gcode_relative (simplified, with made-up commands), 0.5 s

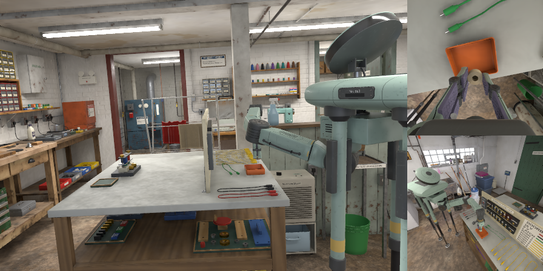R 832 -8 958, 0 0 -100, 80 -60 0, 29. Base. Camera -664 899 1316, 92 -37 -13, -38 -92 -6

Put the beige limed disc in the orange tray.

G91 G1 X6.3 Y16.3 Z-23.2 A0.4 B-0.2 C6.4 S25.7
